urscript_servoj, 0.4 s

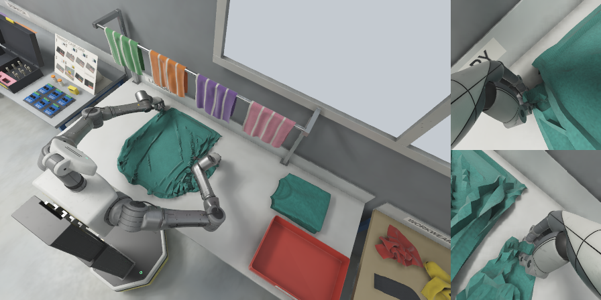R joints 39 52 -58 102 28 -61 64, 682 -272 14, 0 0 -100, 100 0 0, 0, tips 19 48 129, 24 64 133, 7 66 133, -11 67 132. L joints 58 39 -62 56 57 -42 27, 846 309 14, 0 0 -100, -99 14 0, 0, tips 19 -50 128, 24 -65 133, 7 -62 131, -11 -67 131. Torso joints 730. Base. Camera -33 -627 1461, 50 20 -84, 52 -85 11
servoj([0.6850, 0.9135, -1.0071, 1.7749, 0.4922, -1.0686, 1.1122]) # right
rq_move(254) # right
set_thumb([0.019, 0.048, 0.129]) # right
set_index([0.024, 0.064, 0.133]) # right
set_middle([0.007, 0.066, 0.133]) # right
set_ring([-0.011, 0.067, 0.132]) # right
servoj([1.0083, 0.6749, -1.0791, 0.9781, 0.9910, -0.7389, 0.4627]) # left
rq_move(255) # left
set_thumb([0.019, -0.050, 0.128]) # left
set_index([0.024, -0.065, 0.133]) # left
set_middle([0.007, -0.062, 0.131]) # left
set_ring([-0.011, -0.067, 0.131]) # left
set_torso([0.730])
set_base([0.000, 0.000, 0.0000])

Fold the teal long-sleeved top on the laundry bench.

servoj([0.6854, 0.9071, -1.0096, 1.7654, 0.4906, -1.0658, 1.1104]) # right
rq_move(242) # right
set_thumb([0.016, 0.042, 0.133]) # right
set_index([0.024, 0.063, 0.135]) # right
set_middle([0.007, 0.065, 0.134]) # right
set_ring([-0.011, 0.062, 0.132]) # right
servoj([1.0072, 0.6655, -1.0814, 0.9602, 0.9961, -0.7322, 0.4524]) # left
rq_move(247) # left
set_thumb([0.016, -0.043, 0.132]) # left
set_index([0.024, -0.062, 0.134]) # left
set_middle([0.007, -0.064, 0.134]) # left
set_ring([-0.011, -0.060, 0.131]) # left
set_base([0.000, 0.000, -0.0001])
